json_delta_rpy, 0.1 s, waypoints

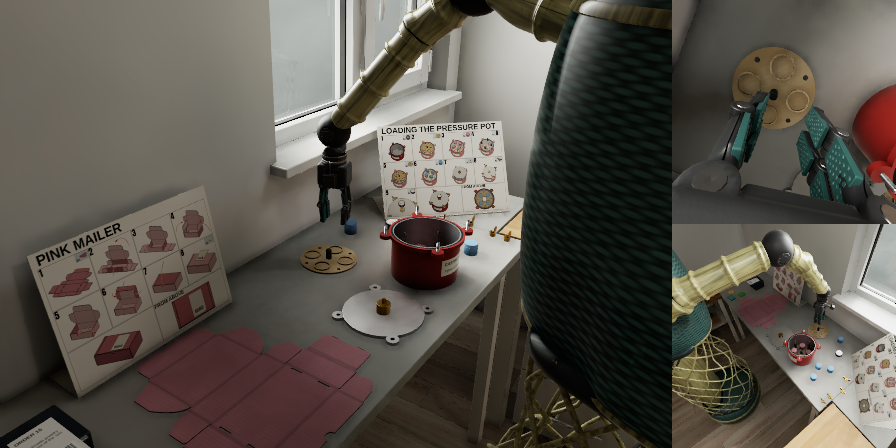R 866 -19 143, 0 -1 -100, -77 -63 1, 44. Base. Camera -343 756 810, 76 -49 -44, -54 -84 0

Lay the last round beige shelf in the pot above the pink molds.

{"arm": {"position": {"x": 9.6, "y": 11.3, "z": -36.4}, "rotation": {"roll": 0.4, "pitch": -0.5, "yaw": 3.8}}, "base": {"forward": 0.1, "left": 0.0, "turn_left": 0.0}}
